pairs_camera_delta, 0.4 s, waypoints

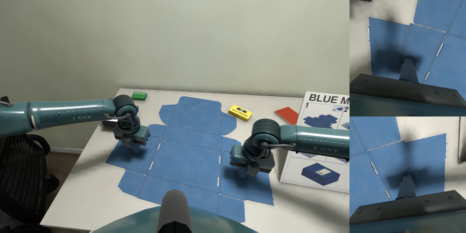R 227 194 543, 0 72 69, 97 17 -19, 0. L -144 125 608, 0 72 69, 97 18 -19, 0. Base. Head 0 44. Camera 533, 0 -72 -70

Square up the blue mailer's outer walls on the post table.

R: position x=+1 y=+6 z=+5 grip=+1 | L: position x=+0 y=+8 z=+9 rotation rx=+0.1 ry=+0.0 rz=+0.0 | base forward=+0 left=+0 turn_left=+0.0
